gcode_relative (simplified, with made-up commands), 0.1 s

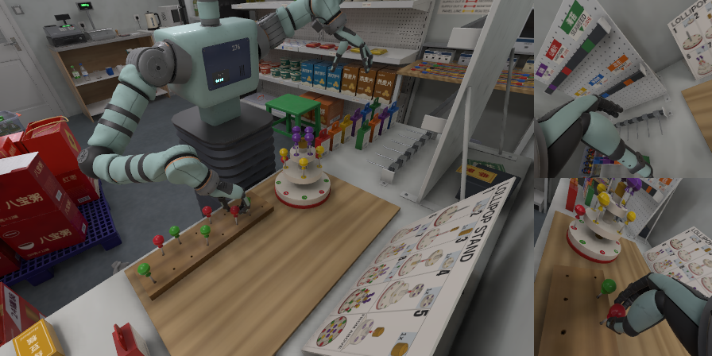R 391 -263 95, -13 7 -99, 71 70 -4, 20, tips 12 20 105, 18 52 106, 4 53 105. L 420 201 357, 0 0 -100, -87 -50 0, 81, tips 13 10 103, 18 -89 104, 3 -90 105. Base. Camera 838 -525 577, -60 52 -61, 69 72 -7

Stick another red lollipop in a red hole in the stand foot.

T1 G91 G1 X-0.6 Y-1.0 Z5.2 A0.7 B-0.3 C0.0 S5.1
